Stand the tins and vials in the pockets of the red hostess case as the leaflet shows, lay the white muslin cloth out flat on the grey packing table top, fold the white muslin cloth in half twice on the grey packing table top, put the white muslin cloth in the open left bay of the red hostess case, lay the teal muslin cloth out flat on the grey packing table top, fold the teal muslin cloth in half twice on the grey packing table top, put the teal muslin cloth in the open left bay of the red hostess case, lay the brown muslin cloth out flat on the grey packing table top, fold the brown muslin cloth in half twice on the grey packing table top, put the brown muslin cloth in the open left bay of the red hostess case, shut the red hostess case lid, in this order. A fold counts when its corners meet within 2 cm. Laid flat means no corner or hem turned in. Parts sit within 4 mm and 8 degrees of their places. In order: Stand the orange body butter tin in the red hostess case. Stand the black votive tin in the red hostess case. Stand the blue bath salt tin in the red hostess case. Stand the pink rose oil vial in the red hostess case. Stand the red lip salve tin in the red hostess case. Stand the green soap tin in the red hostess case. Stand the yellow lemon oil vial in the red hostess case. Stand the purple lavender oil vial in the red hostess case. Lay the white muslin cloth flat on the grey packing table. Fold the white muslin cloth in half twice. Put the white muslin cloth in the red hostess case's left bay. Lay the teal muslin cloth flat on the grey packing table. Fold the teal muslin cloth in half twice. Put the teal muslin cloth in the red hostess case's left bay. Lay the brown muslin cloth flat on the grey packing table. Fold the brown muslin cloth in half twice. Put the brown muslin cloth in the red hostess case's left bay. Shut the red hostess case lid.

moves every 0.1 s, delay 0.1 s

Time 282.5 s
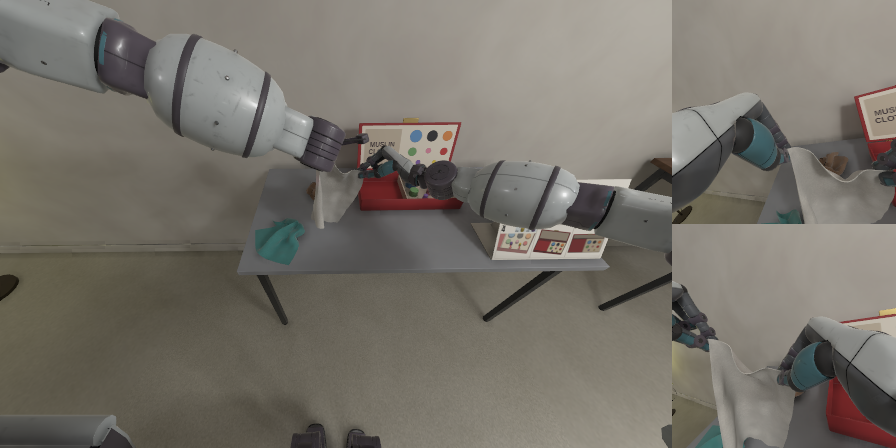C548 R530612411420557518495463593000t520550654i525565655m509556578e651561300 L491591405500587549537545419000t518452653i526439654m509444579e403503328 E500548

R503489499504503491500 L495505503503511497500
R503492497503503491500 L496507503502510496500e474517490
R503491498503503491500 L497506503502510496500e470526490
R502491499503504491500 L496505504502510496500e472525489
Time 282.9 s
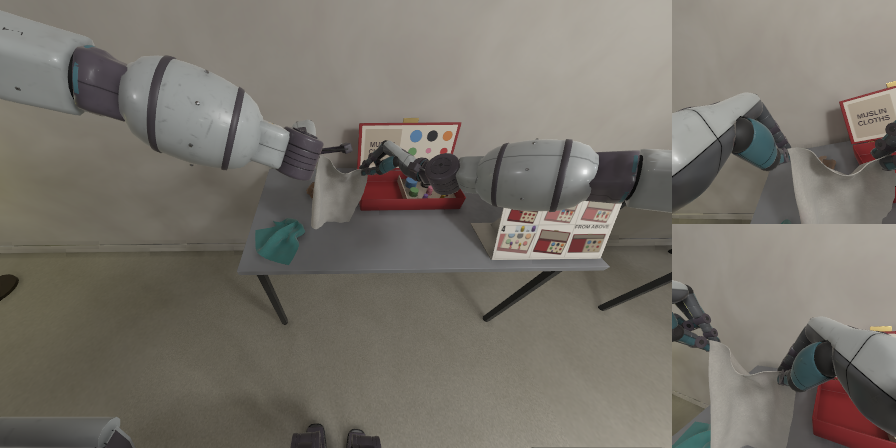C548 R532609411429566525494459591000t520550654i525565655m509556578e650541304 L490594406511585551527547416000t517452653i526439654m509444579e393509325 E500548

R502494498503504491500 L495508504502510496500
R501490499504504491500 L496505505502511495500
R502492498503504492500 L497507504502511495500
R501492497503505492500 L497507504502510495500
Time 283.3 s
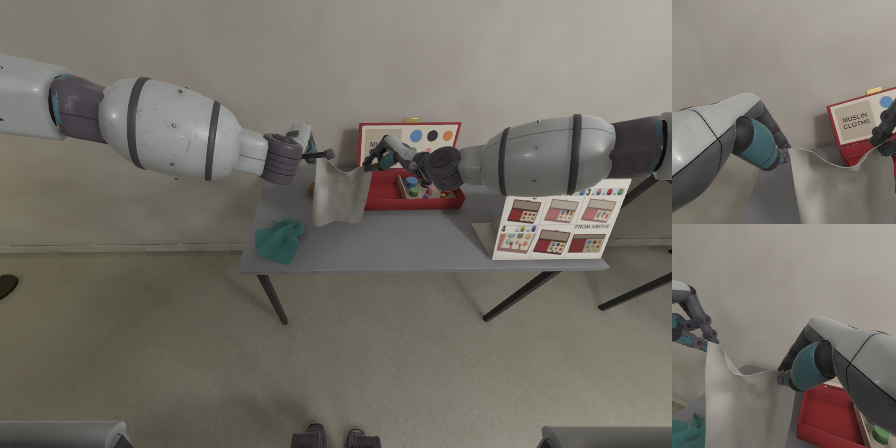C548 R534605411440573533494455589000t519550654i525565655m509556578e646525306 L489596408523583550516548414000t517452653i526439654m509444579e382517320 E500548

R501492498503505492500 L497506505502510495500e484513490
R500493498503504493500e482468507 L498506505502509495500
R500496499502504494500e480468508 L498506504502507496500
R500495500502503495500e482472506 L498503503501506497500
